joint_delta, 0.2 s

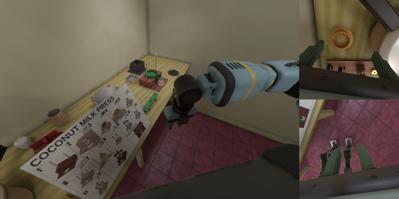R joints 127 45 -106 126 92 -79 -104, 395 -177 171, 1 0 -100, 7 -100 0, 36. L joints 141 94 -114 84 -91 92 -59, 368 663 188, 0 -1 -100, -76 -65 1, 103. Torso joints 421. Base. Head -12 45. Camera 186 -17 572, 69 -15 -71, -21 -98 0

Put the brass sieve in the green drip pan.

R500500500500500500500500 L435491459453520394510500 E501500
